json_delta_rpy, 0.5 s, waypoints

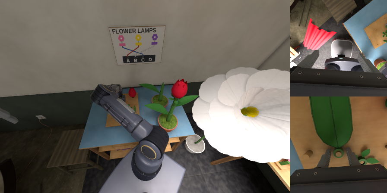R 544 -402 25, -1 2 -100, -75 -66 -1, 44. L 432 109 537, 0 0 -100, 0 -100 0, 110. Base. Head -55 48. Camera 18 -65 804, 38 -55 -75, -82 -57 0

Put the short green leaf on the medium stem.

{"right": {"position": {"x": 0.8, "y": -0.6, "z": 0.0}, "rotation": {"roll": 0.0, "pitch": 0.0, "yaw": 0.1}, "grip": 0.16}, "left": {"position": {"x": 0.3, "y": 0.0, "z": -0.1}, "rotation": {"roll": 0.0, "pitch": -0.1, "yaw": 0.0}}, "base": {"forward": -0.1, "left": 0.0, "turn_left": 0.0}}
